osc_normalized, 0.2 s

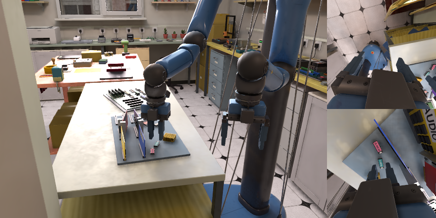R 520 109 49, -1 0 -100, 79 -61 -1, 26. L 354 365 114, 1 1 -100, 81 -59 1, 94. Base. Camera 827 879 477, -37 -85 -37, -92 40 0

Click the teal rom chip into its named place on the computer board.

[0.000, 0.005, -0.042, 0.000, 0.000, 0.000, 0.45, 0.000, 0.000, 0.000, 0.000, 0.000, 0.000, -1.00, 0.000, 0.000, 0.000]
